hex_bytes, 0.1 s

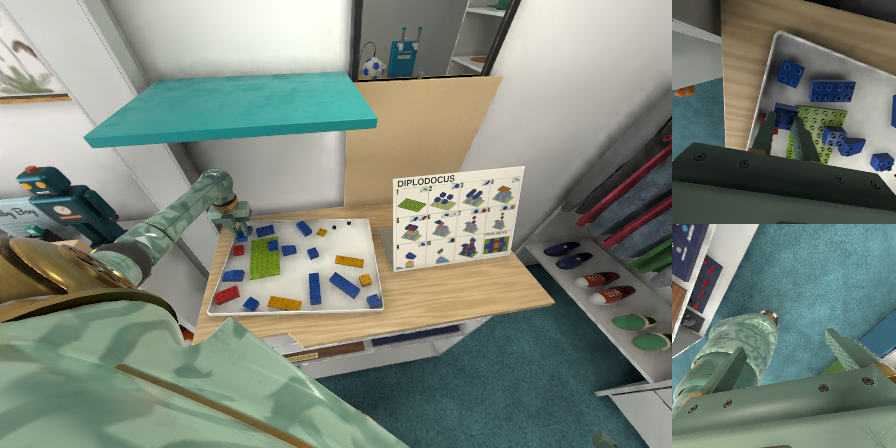R 387 651 -75, 0 100 0, 86 0 -51, 110. L -324 579 499, 1 100 1, 99 -1 11, 24. Base. Head 31 47. Camera 646, 0 73 68, 100 0 0

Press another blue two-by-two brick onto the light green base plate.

80080080080080080000075A89081C8087F077DFF8800800800800800
